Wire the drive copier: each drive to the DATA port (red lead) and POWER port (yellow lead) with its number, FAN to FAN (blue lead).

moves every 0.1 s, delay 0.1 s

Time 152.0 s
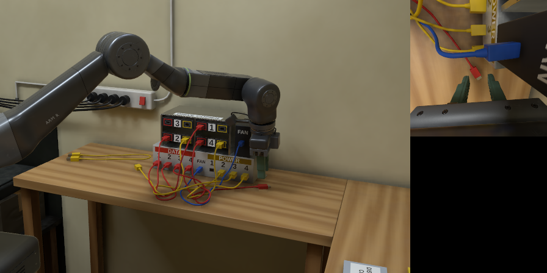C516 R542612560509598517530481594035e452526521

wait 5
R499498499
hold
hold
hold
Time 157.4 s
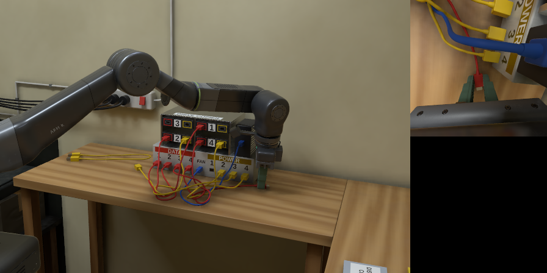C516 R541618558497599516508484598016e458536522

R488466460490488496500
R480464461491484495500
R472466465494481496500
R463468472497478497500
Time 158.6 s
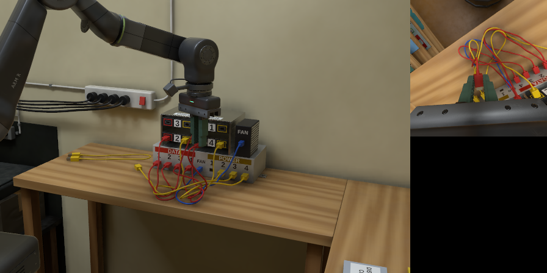C516 R495585546502600501431500572016e419490509

R454486527498483502500
R457489529499484502500
R463491532499485501500
R472496534499488501500
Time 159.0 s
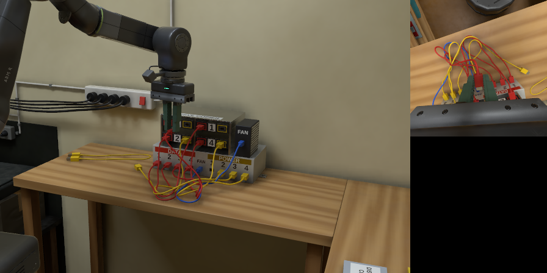C516 R477580559499600499415500552016e408486511

R480500536499491501500
R487504535500493501500
R492505533501495500500
R496505529501497500500
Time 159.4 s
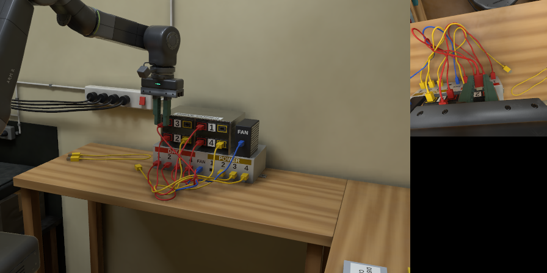C516 R470581575499600497409500541016e406488518

R499505524501498500500
R499503513
R499500504
hold
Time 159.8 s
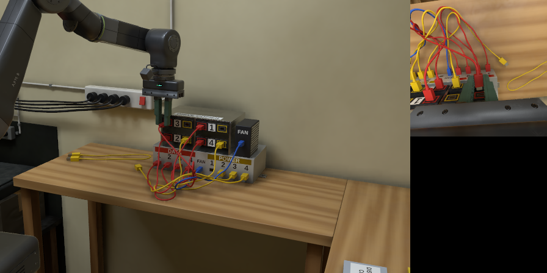C516 R471583583499600498408500538016e408492525

hold
R500501502501499500500
R501502506502497499500
R501501507
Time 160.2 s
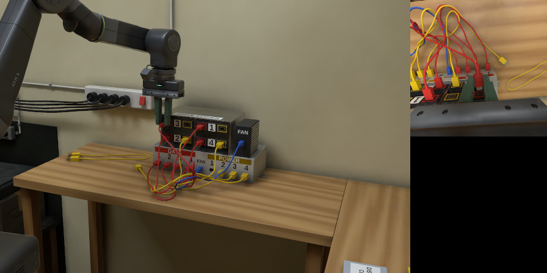C516 R471583584499600499407499537016e408492525

R500500506
R500499505
R501499505
R501499506502500500500
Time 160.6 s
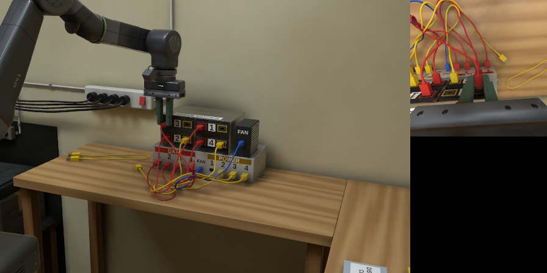C516 R472584586499600499407500536016e408494527

R502499508
hold
hold
R500499503
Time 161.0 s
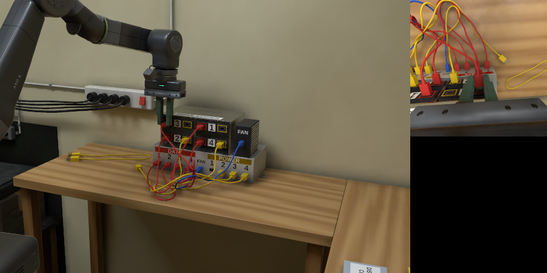C516 R472583586498600498406499535016e409495527

R498499498
R497499493
R496499490500500500500
R497499492
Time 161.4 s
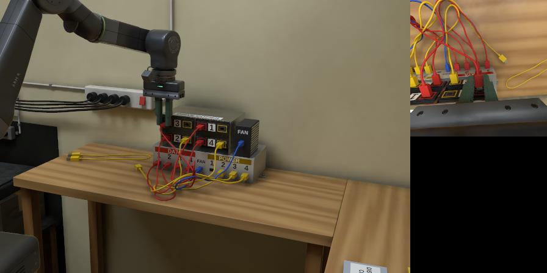C516 R471584585500600501407499536016e408493525

hold
R498498498
hold
R499499499501500499500
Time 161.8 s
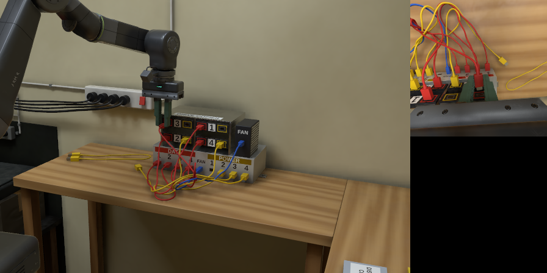C516 R470584583499600500407499535016e407492524

R499499499505501498500
R498499499510501497500
R498499498512500496500
R499499499511500496500
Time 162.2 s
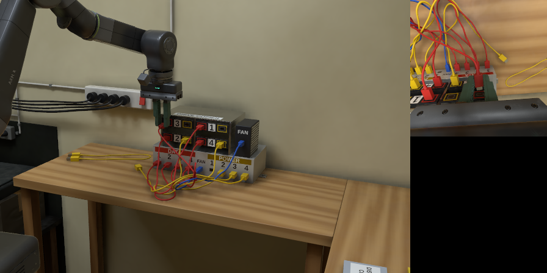C516 R470584583503599509407500536016e406490521

R499499499507500498500
hold
hold
hold
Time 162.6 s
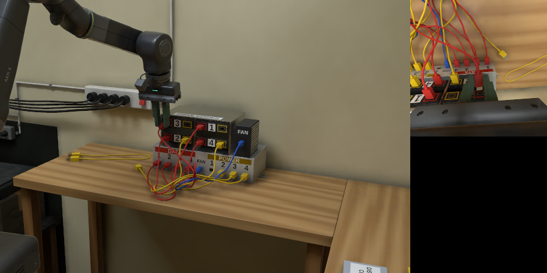C516 R470584583506598518407499536016e404487517

hold
hold
R498499500
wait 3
R501499502502500499500
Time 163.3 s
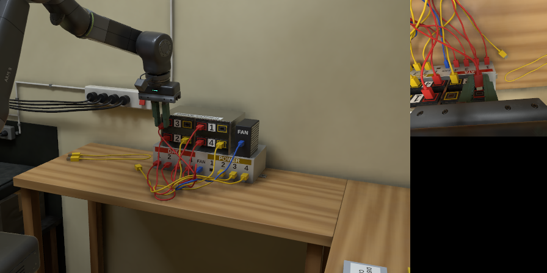C516 R470584583506598517407500536016e403487517

R502498505504500499500
R502498506503500499500
R501498506
R501499506
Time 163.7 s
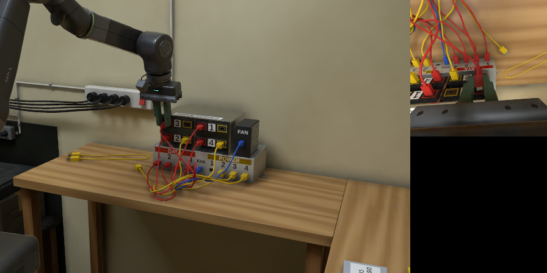C516 R471583586508598521407500536016e404487517

R501499505
R501499505
R502499507502500499500
hold
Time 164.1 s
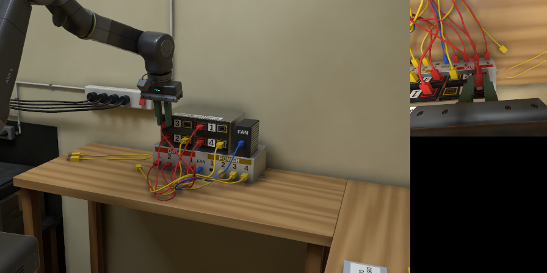C516 R472584586507598520407500536016e405488519

hold
R500499502
R498499497502500499500
R497499492
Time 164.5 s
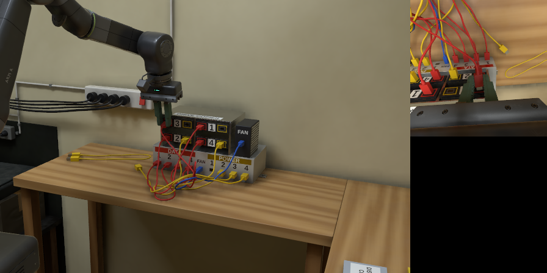C516 R472584586508598521407500536016e404488519

R496499489
R497498492
hold
hold
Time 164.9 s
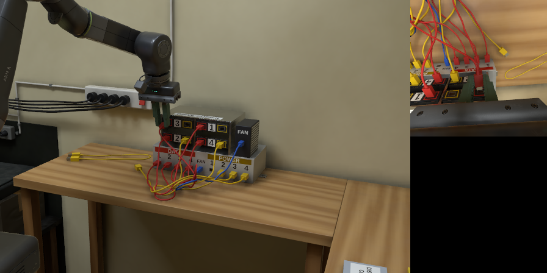C516 R471583584508597521407500536016e403486516

hold
R499500502
R500500504
R501500506
R501499506
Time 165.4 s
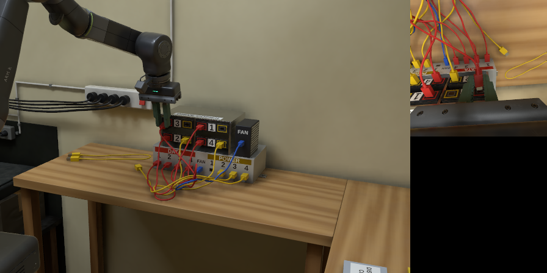C516 R471584585508597521407500536016e403487517

R501498505
R500499504
R500499505501500500500
R501499506
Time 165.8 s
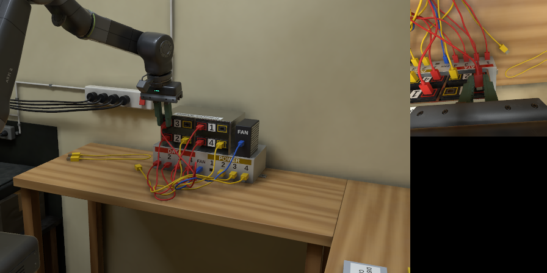C516 R472584586508598521407500536016e404488518

hold
R501499506
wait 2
R500499501
R498499496
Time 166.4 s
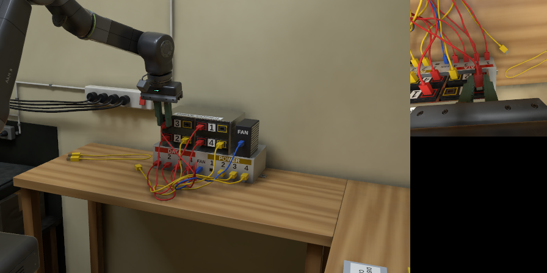C516 R472584586507598520407499536016e405488519

R496499492
R495499489500500500500
R497498492
hold
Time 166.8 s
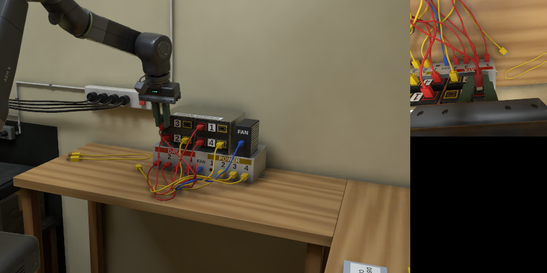C516 R471584584508597522407500536016e403486516

hold
hold
R499499499497500504500
R499498499494500507500
R499498499492499509500
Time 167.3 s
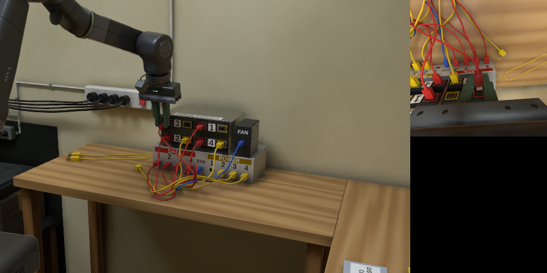C516 R471584583504598519407497536016e404487517

R498497499492499509500
R499497499492499509500
R499497499492499509500
R499498499493499509500
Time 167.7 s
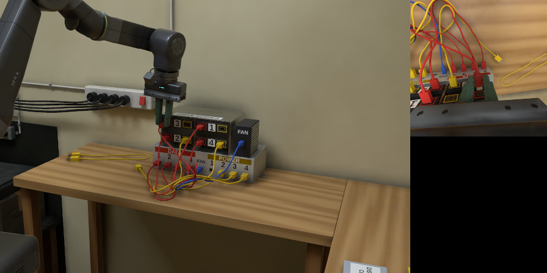C516 R471583583491599508407489535016e409491522

R498498500494499508500
R499498499496499505500
hold
hold
